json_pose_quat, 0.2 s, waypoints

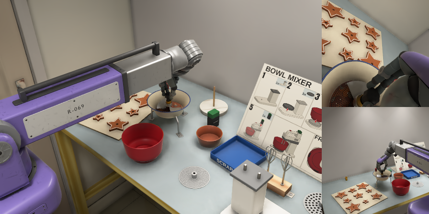R 676 41 990, 0 1 -100, 20 98 0, 20, tips 15 29 121, 24 63 123, 6 64 123, -8 28 64, -17 32 56. Base. Camera -107 -759 1683, 57 61 -56, 71 -71 -5
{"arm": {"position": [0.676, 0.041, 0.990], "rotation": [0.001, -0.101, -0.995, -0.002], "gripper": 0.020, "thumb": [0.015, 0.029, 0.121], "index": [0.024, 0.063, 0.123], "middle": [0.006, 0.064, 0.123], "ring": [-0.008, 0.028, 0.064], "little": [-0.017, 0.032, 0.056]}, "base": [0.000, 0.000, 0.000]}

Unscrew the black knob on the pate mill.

{"arm": {"position": [0.676, 0.040, 0.990], "rotation": [0.004, -0.104, -0.995, -0.003], "gripper": 0.021, "thumb": [0.015, 0.028, 0.121], "index": [0.024, 0.064, 0.123], "ring": [-0.008, 0.029, 0.064], "little": [-0.015, 0.030, 0.059]}}
